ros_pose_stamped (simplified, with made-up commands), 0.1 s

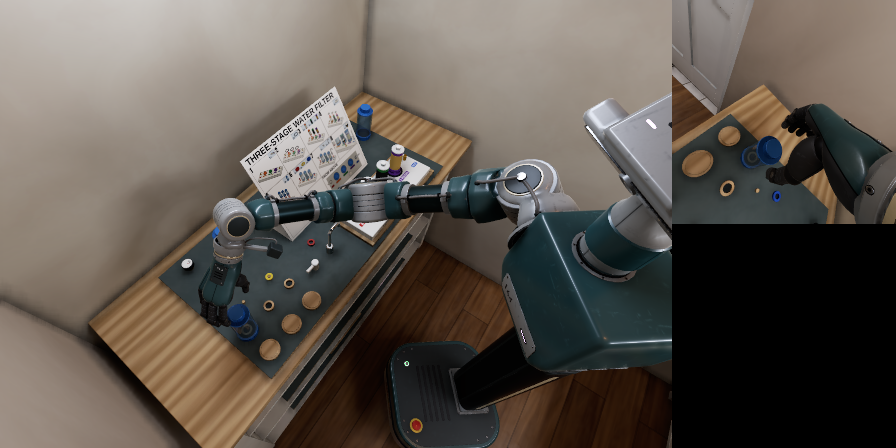R 648 -96 189, -1 1 -100, 44 90 0, 70, tips 15 4 124, 21 89 125, 4 90 125, -12 90 121, -28 92 108. Base. Camera 429 215 954, -2 -57 -82, -100 5 0
pose: {position: {x: 0.6478, y: -0.0962, z: 0.1888}, orientation: {x: -0.226, y: -0.974, z: -0.003, w: 0.004}}
gripper: {position: 0.0700}
thumb: {thumb_x: 0.0150, thumb_y: 0.0044, thumb_z: 0.1243}
index: {index_x: 0.0208, index_y: 0.0891, index_z: 0.1255}
middle: {middle_x: 0.0041, middle_y: 0.0897, middle_z: 0.1255}
ring: {ring_x: -0.0124, ring_y: 0.0898, ring_z: 0.1213}
little: {little_x: -0.0275, little_y: 0.0919, little_z: 0.1083}
base: {forward: 0.0000, left: 0.0000, turn_left: 0.000}

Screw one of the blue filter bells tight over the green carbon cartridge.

pose: {position: {x: 0.6526, y: -0.0911, z: 0.1770}, orientation: {x: -0.214, y: -0.977, z: -0.004, w: 0.001}}
gripper: {position: 0.0704}
thumb: {thumb_x: 0.0151, thumb_y: 0.0041, thumb_z: 0.1243}
index: {index_x: 0.0208, index_y: 0.0889, index_z: 0.1255}
middle: {middle_x: 0.0041, middle_y: 0.0904, middle_z: 0.1255}
ring: {ring_x: -0.0124, ring_y: 0.0904, ring_z: 0.1215}
base: {forward: -0.0001, left: 0.0000, turn_left: 0.000}
